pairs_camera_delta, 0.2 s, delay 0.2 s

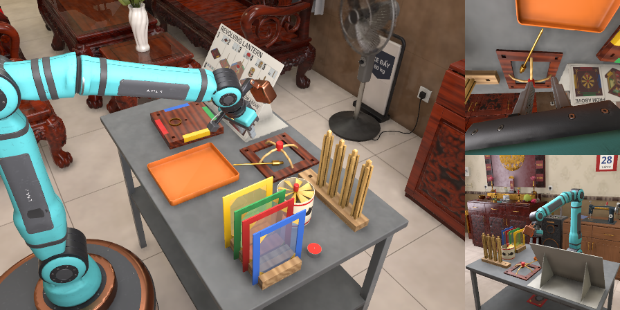R 45 -73 1317, 30 48 82, -76 -41 51, 32. Base. Camera 918, -1 -78 -63

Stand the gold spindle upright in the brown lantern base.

position x=-10 y=+25 z=+13 rotation rx=+4.8 ry=+17.4 rz=+6.8 | base forward=+0 left=+0 turn_left=+0.0
